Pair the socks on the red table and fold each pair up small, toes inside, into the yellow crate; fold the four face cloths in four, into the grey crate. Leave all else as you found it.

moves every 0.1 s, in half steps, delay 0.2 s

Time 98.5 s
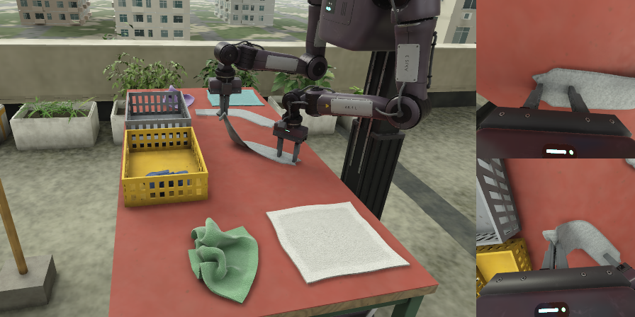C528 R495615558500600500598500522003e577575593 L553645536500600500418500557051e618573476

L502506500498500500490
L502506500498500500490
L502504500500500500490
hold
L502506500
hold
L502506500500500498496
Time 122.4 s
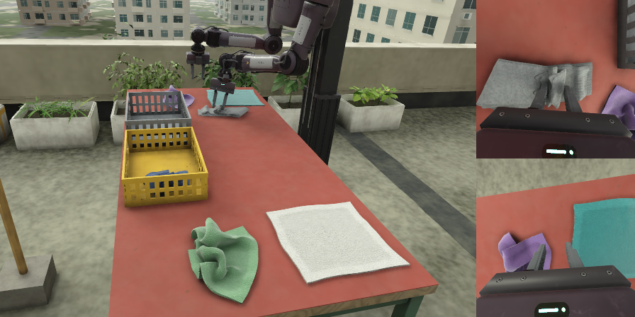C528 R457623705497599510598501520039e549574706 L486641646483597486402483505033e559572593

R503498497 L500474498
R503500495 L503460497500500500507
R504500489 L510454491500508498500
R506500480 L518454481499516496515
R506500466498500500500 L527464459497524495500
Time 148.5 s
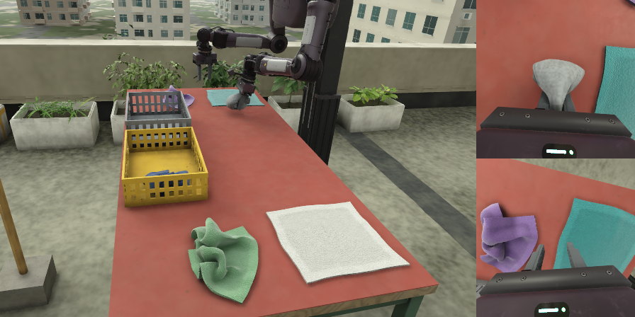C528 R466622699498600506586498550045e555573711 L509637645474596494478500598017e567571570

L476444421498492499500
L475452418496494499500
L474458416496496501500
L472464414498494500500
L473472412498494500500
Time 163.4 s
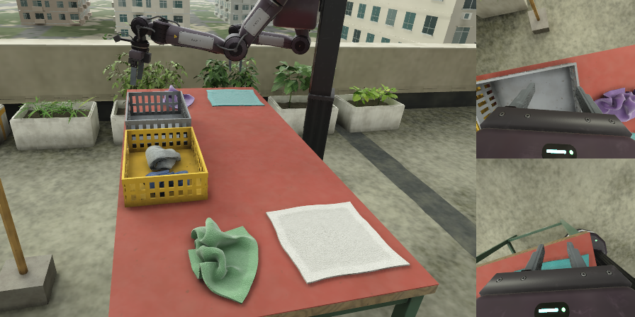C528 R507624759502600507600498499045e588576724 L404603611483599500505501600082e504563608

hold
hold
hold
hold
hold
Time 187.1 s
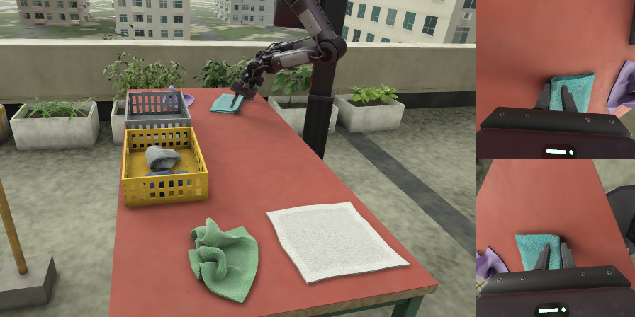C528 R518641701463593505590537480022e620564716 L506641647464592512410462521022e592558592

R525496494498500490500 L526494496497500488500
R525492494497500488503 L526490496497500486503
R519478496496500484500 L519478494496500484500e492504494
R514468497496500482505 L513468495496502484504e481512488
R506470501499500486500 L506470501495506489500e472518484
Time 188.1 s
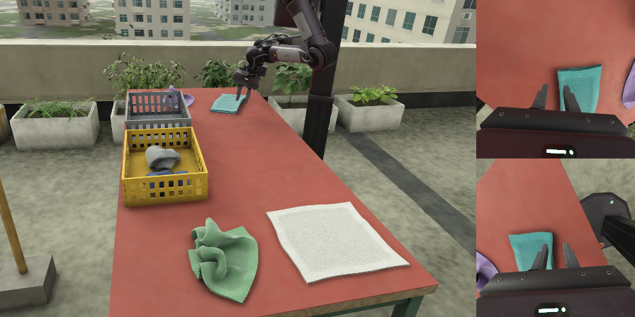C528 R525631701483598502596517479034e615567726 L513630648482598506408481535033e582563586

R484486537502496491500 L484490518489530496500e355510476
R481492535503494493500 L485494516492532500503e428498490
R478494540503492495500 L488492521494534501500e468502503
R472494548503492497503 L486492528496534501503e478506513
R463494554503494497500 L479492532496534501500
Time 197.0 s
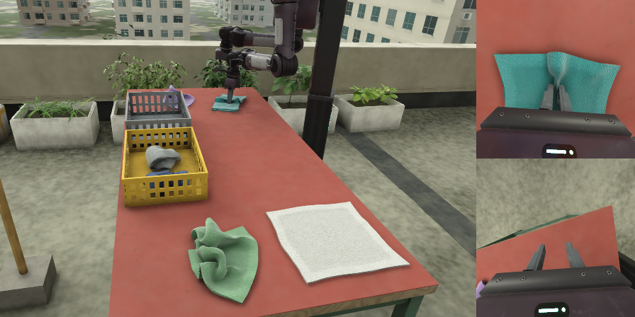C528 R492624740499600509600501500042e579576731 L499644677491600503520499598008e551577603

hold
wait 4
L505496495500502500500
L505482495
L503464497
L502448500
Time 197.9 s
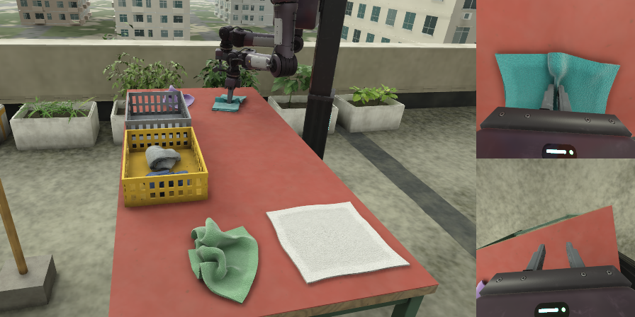C528 R492624740499600509600501500042e579576731 L499644677491600502520500598008e551577602

L500444498
L500444498
L497444497498498500500
L495444495
L493446496500498502500
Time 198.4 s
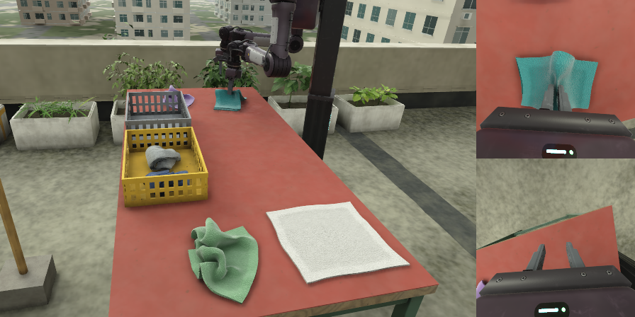C528 R492624740499600509600501500042e579576731 L499631677491600502520499598008e543576597

L490446494500496502500
L485448487501494504500
L478452485501492506500
L473458480500490508500
L467464475500488508500
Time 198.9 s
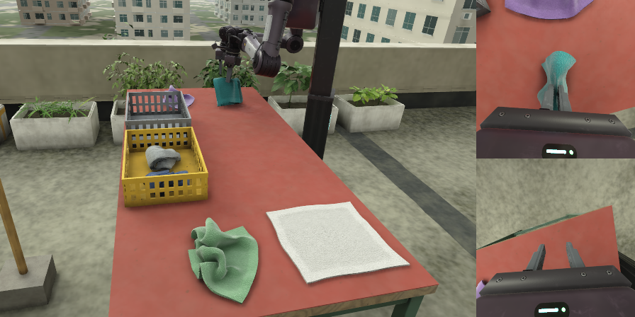C528 R492624740499600509600501500042e579576731 L496616675489599502517500599008e533574594

L463468472502490508500
L464472469502492508500
L471478474501492506500
L479486480501494504500
L490492490
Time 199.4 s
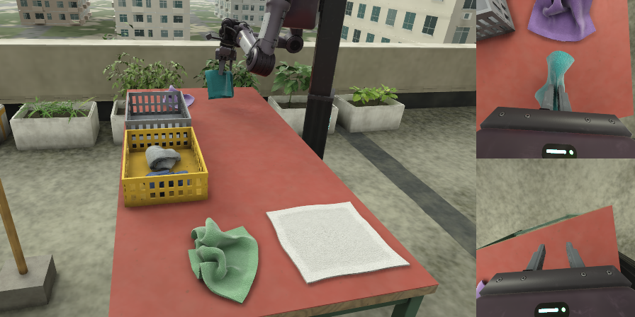C528 R492624740499600509600501500042e579576731 L487606669482598502508499600008e528572588

L498498499499498502500
L502500500
hold
hold
hold
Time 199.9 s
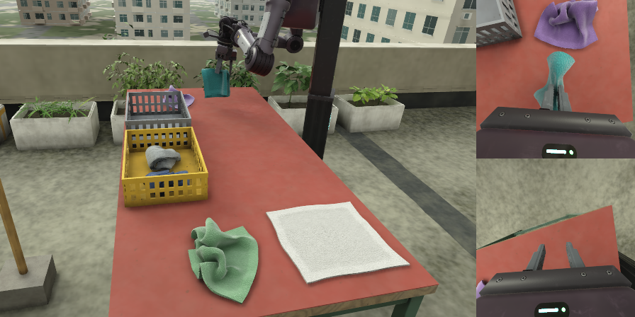C528 R492624740499600509600501500042e579576731 L483604666479598501506500600008e526571587

hold
L504500499
hold
hold
hold
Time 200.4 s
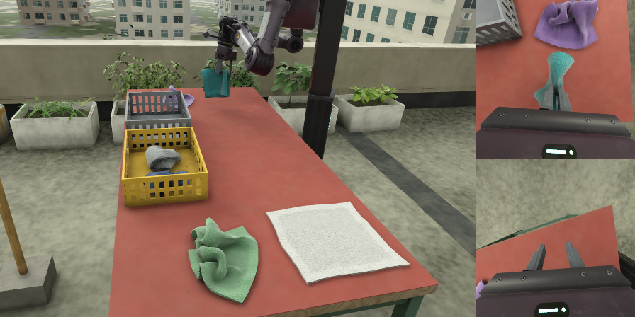C528 R492624740499600509600501500042e579576731 L484604666479598502506500600008e527571587

hold
hold
hold
hold
R502494500 L502494500
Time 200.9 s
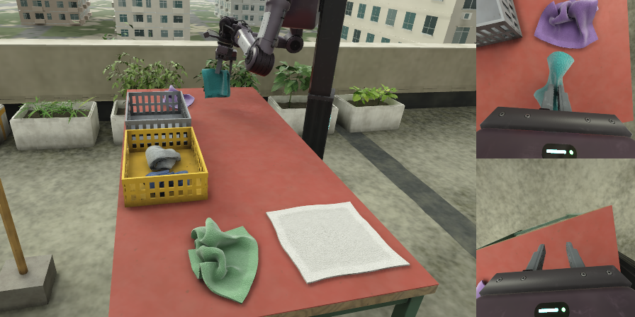C528 R492624740499600509600501500042e579576731 L484604666479598501506500600008e527571587

R502480500e496482501 L502480500e497482503
R500464500e496464501 L502462500500498500500e497464503
R500452498e497456503 L502452500e497458503
R503450497e497458505 L502452500e497460503
R502454500e499460502 L501456498e499460502
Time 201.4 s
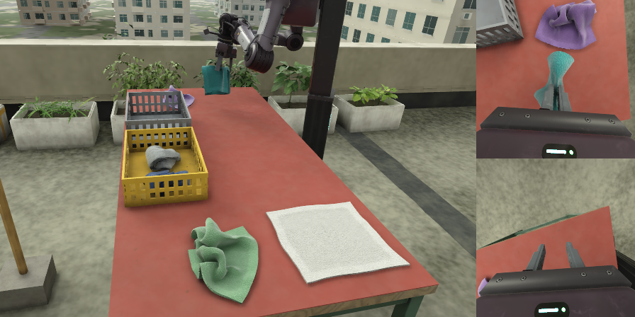C528 R492620740499600509600501500042e579572732 L484600666479598501505500600008e526567587

R500460500e498460499 L501460498e500460502
R501470498e498462492 L502470500e505462503
R501484498e498474490 L502484500e507476503
Re499492494 Le505492503
hold
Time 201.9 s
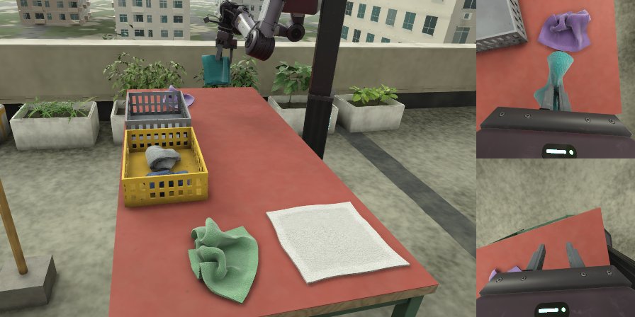C528 R492608740499600509600501500042e579561732 L484589666480598501505500600008e526556587

hold
hold
hold
hold
hold
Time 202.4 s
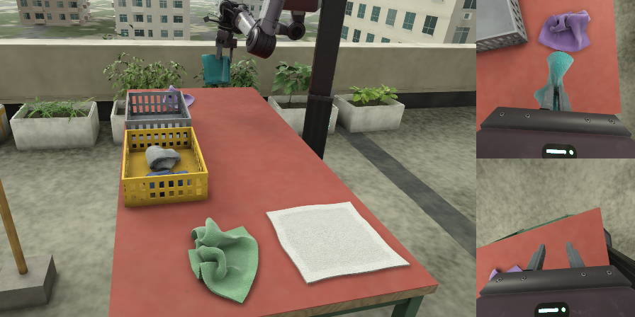C528 R492608740499600509600501500042e579560731 L484588666480598501505500600008e526555587

hold
hold
R502500500
hold
hold
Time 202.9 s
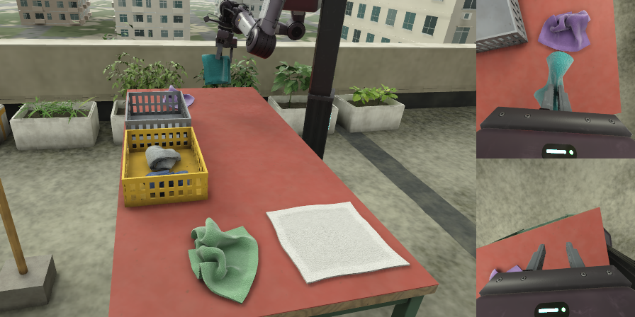C528 R492608740499600509600501500042e579560731 L484588666480598501505500600008e526555587

hold
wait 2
R502498500
hold
L491496490501496504500
L479494478502494508500
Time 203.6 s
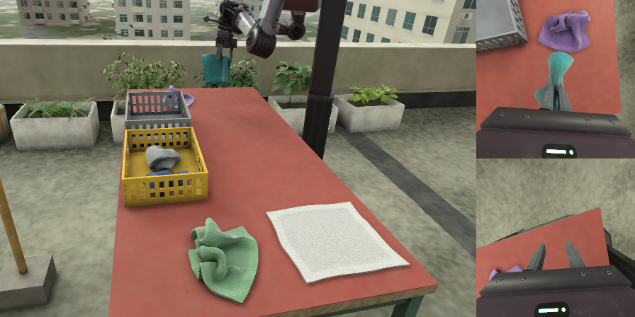C528 R492608740499600509600501500042e579560731 L484588666480598501505500600008e526555587

L469492462501492512500
L459490448501490514500
L455490439501490514500
L457492436501490512500
L459492438500490510500
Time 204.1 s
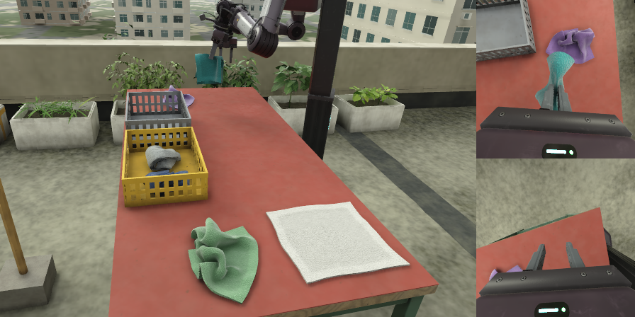C528 R492608740499600509600501500042e579560731 L475586657471596501499499600008e527553581

L461492437500490508500
L463492437499492506500
L465492436499492504500e529508510
L467494436499492502500
L466494434498492500500
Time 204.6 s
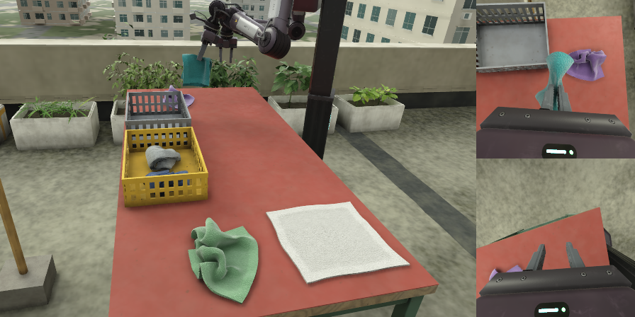C528 R492608739499600509600501500042e579560731 L465585641464593500493498600008e537553576

L468494433498492500500
L470494433499492502500
L468494433499492502500
L470496433498492500500
L468496433498492500500
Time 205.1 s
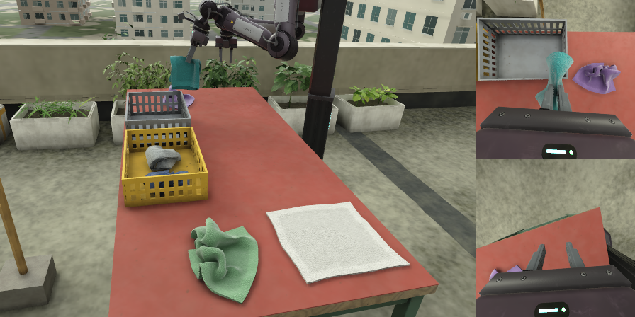C528 R492608739499600509600501500042e579560731 L454583621463593496486498599008e546556583

L470498433498492500500
L470500433500494498500
L468500433501494496500
L469502435501496494500
L471506435501496494500
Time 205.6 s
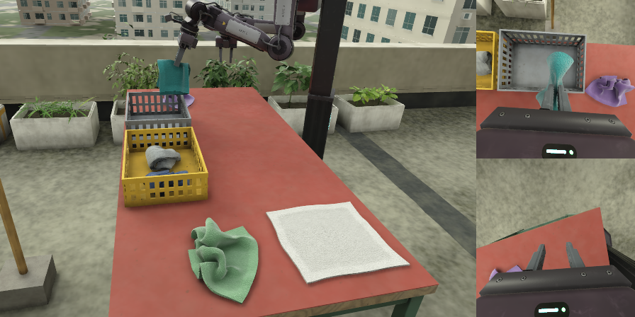C528 R492608739499600509600501500042e579560731 L445583602465594494480499598008e546559595

L471508435501496494500
L473508434501496494500
L479514435502496491500
L486524438501496487500
L496538446503496485500
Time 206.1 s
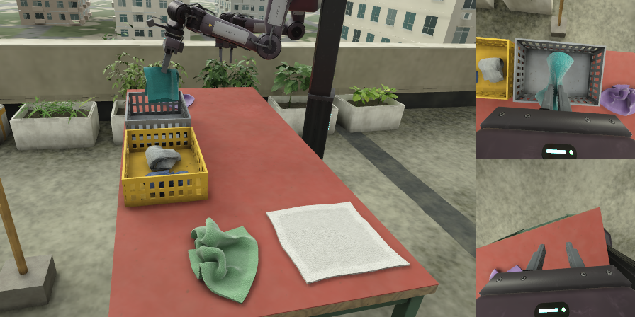C528 R492608739499600509600501500042e579560731 L436586584472596495478499598008e535560601

L504550454502498483500
L506548472503498485500
L505538487502498489500
L505520497
L504504501
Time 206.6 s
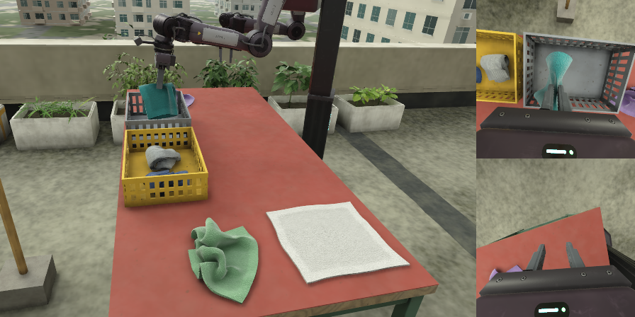C528 R492608739499600509600501500042e579560731 L435598572486599497476499597008e525558601

hold
hold
hold
hold
hold
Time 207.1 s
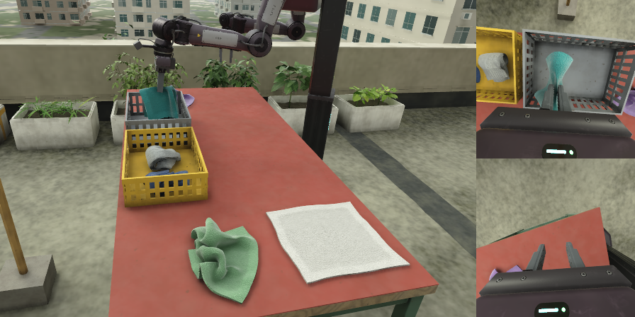C528 R492608739499600509600501500042e579560731 L435600572487599497476500597008e525557602

L500496502
hold
hold
hold
hold
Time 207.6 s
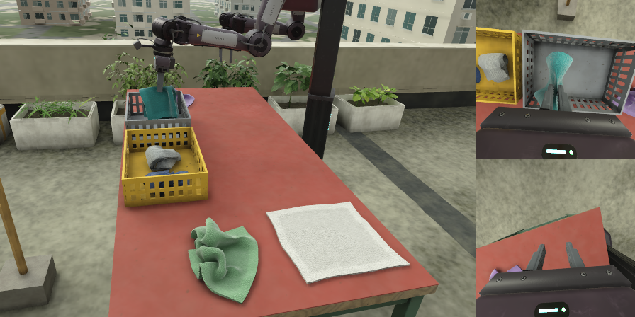C528 R492608739499600509600501500042e579560731 L435600572487599497476500597008e524557602

hold
hold
hold
hold
hold
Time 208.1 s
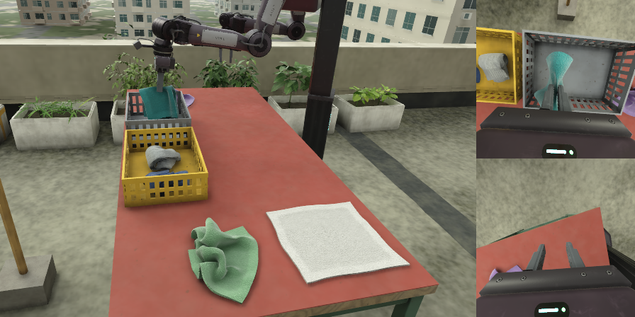C528 R492608739499600509600501500042e579560731 L435600572487599497476500597008e524557602

hold
hold
hold
hold
hold
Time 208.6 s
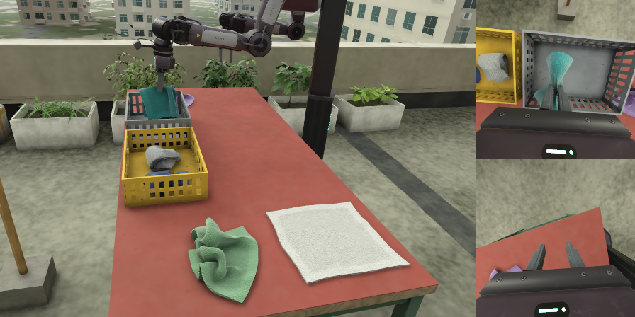C528 R492608739499600509600501500042e579560731 L435600572487599497476500597008e524557602

hold
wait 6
L506500492500498498500
L509504484
L512510473501500498500
L513514466501500498500
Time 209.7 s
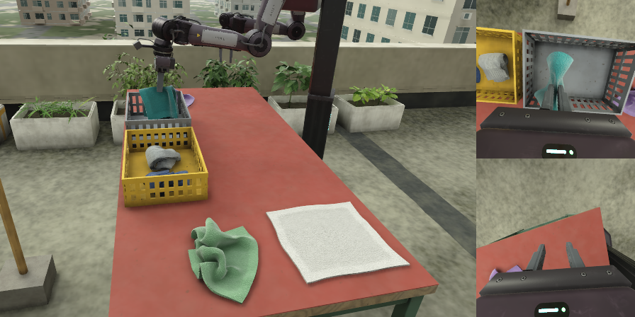C528 R492608739499600509600501500042e579560731 L435600571488599497476500597008e524557601

L514516462500498498500
L514518464499498496500
L512524471499498496500
L509532477497498497500
L507536486495500497500
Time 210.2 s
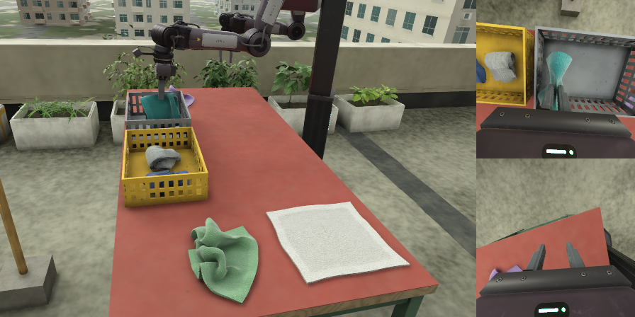C528 R492608739499600509600501500042e579560731 L438604562491600498476500597008e523557601

L504536493491500498500
L502534508489498498500
L499530521489498498500
L494526528487500499500
L493526532487500499500
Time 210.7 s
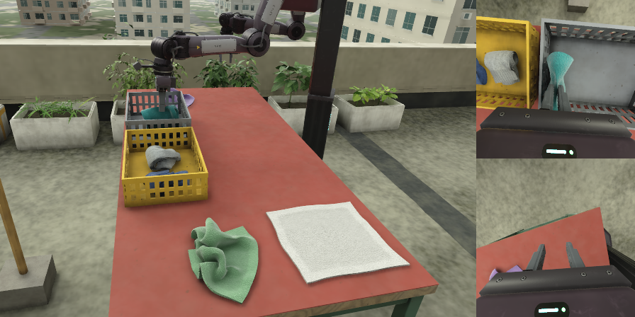C528 R492608739499600509600501500042e579560731 L439615559494600493476506597008e522557601

L495526532489500496500e491498506
L497524531489500496500e487498507
L495522532489500498500e489498507
L495520532489500498500
L496516526491500498500
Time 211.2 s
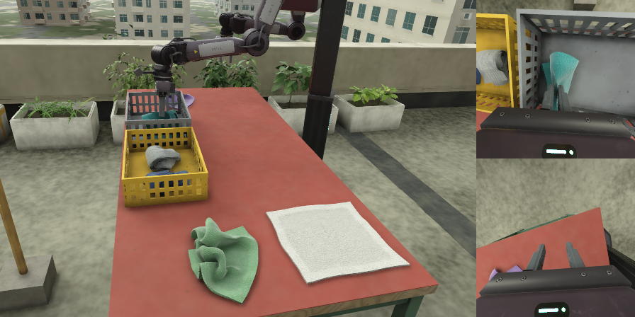C528 R492608739499600509600501500042e579560731 L437622567496598482476516596008e522557602

L498510517494500499500
L500504510
hold
hold
L502498500
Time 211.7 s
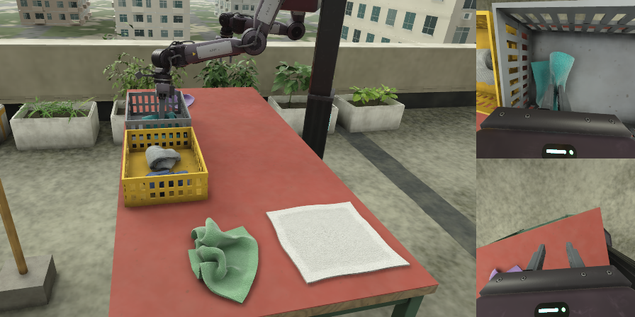C528 R492608739499600509600501500042e579560731 L435627573497597476476522595008e521557604

hold
L501502504498500499500
L498506511496500499500
L496510517491500498500
L496514526489500498500
L494516528489502498500
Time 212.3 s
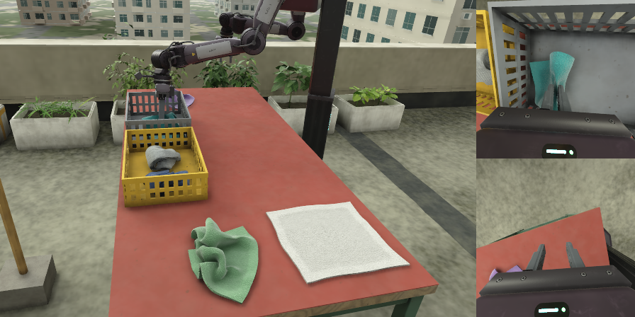C528 R492608739499600509600501500042e579560731 L435628574498597475477523594008e520556604

L494518528489502498500
L494518528489500496500
L495516530489500496500
L495514530489500498500
L497516530489500498500
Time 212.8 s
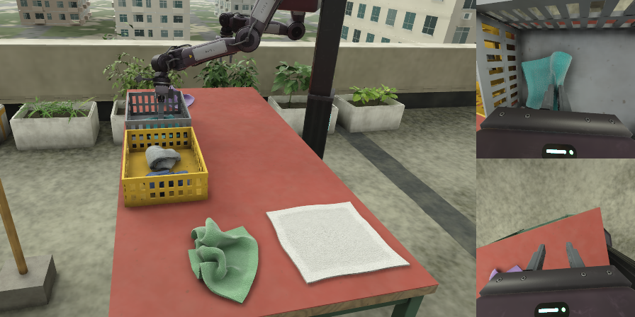C528 R492608739499600509600501500042e579560731 L433633581500594466478533592008e515554606

L497512523489500498500
L498508517491500498500
L500504510
hold
L504498501
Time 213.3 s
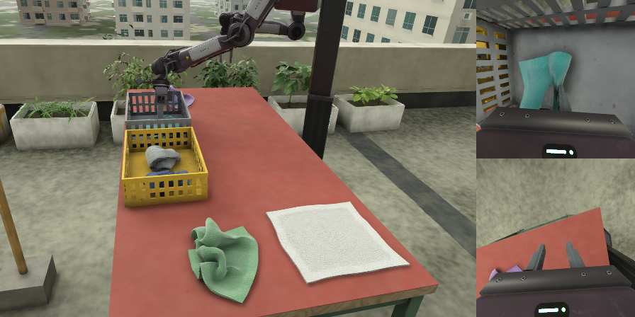C528 R492608740499600509600501500042e579560731 L431637588502591458479542588008e508551611

hold
hold
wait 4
L504496499498500500510
L502496501498500500521
L503496503
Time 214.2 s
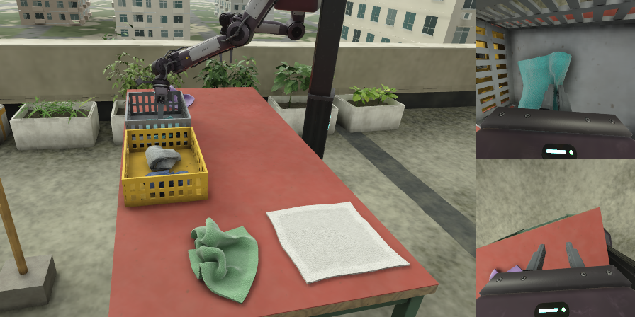C528 R492608739499600509600501500042e579560731 L431638589502591458479542588008e508551611

L501496506
L500496508
L498496511502498501500
L499498515507498503500
L498498519509500502500
